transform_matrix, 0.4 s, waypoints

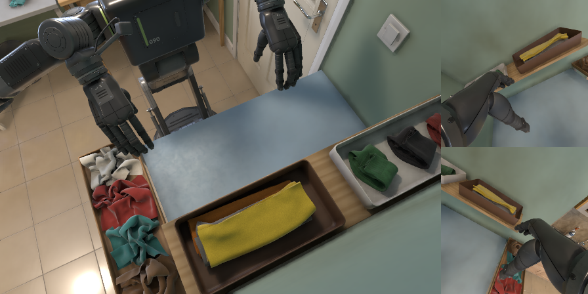R 425 -186 493, 18 15 -97, 98 -3 17, 96, tips 15 -12 123, 21 105 125, 4 106 125, -12 106 122, -28 104 102. L 430 154 493, 17 -15 -97, -99 -2 -17, 96, tips 15 12 123, 21 -104 125, 4 -106 126, -13 -107 122, -28 -104 102. Base. Camera 772 -143 1043, -36 16 -92, 46 89 -3
right matrix: 0.005 0.984 0.176 0.425 0.988 -0.032 0.152 -0.186 0.155 0.173 -0.973 0.493; gripper: 0.096; thumb: 0.015 -0.012 0.123; index: 0.021 0.105 0.125; middle: 0.004 0.106 0.125; ring: -0.012 0.106 0.122; little: -0.028 0.104 0.102
left matrix: -0.006 -0.985 0.172 0.430 -0.988 -0.020 -0.153 0.154 0.154 -0.171 -0.973 0.493; gripper: 0.096; thumb: 0.015 0.012 0.123; index: 0.021 -0.104 0.125; middle: 0.004 -0.106 0.126; ring: -0.013 -0.107 0.122; little: -0.028 -0.104 0.102
base: 0.000 0.000 0.000

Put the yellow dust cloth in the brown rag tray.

done
